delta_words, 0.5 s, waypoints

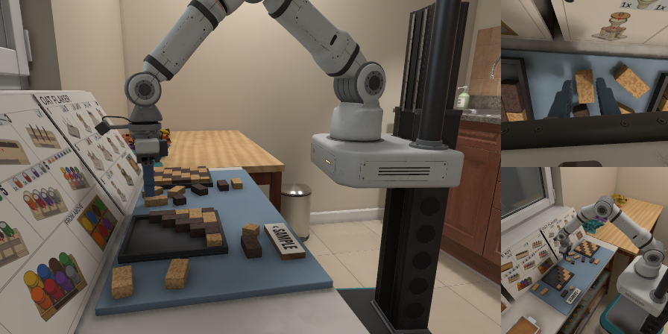R -232 226 720, 0 100 0, -35 0 94, 31. Camera 278, 0 23 97, 100 -1 0

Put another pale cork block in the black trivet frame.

R down 17 away 1 tipaway 0
